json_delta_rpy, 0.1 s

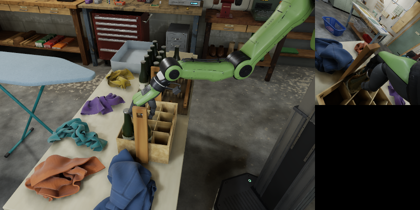R 667 -189 214, 0 -3 -100, 100 -4 0, 36, tips 15 21 124, 23 72 126, 6 72 126, -10 41 61. Base. Camera 815 434 773, -25 -75 -61, -95 31 1

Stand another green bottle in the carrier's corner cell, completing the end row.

{"arm": {"grip": 0.39, "thumb": {"thumb_x": 0.4, "thumb_y": -1.5, "thumb_z": 0.0}, "index": {"index_x": 0.0, "index_y": 1.2, "index_z": 0.0}, "middle": {"middle_x": 0.0, "middle_y": 1.2, "middle_z": 0.1}, "ring": {"ring_x": 0.0, "ring_y": 0.3, "ring_z": 1.0}}}
